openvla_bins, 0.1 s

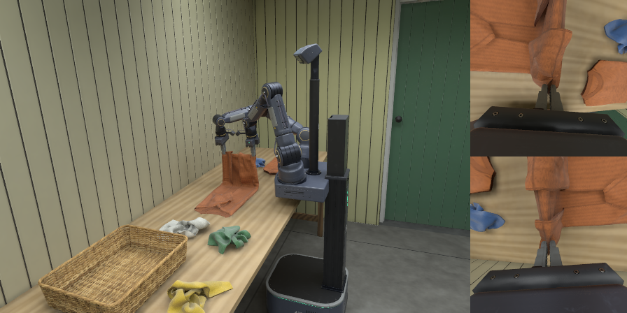R -72 -29 2224, 13 88 45, -38 47 -80, 5. L 118 -15 2140, 14 89 44, 38 -46 80, 5. Base. Camera 1612, -5 -96 -28

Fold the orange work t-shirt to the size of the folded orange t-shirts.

128 128 128 128 128 128 0 128 128 128 128 128 128 0 128 129 128
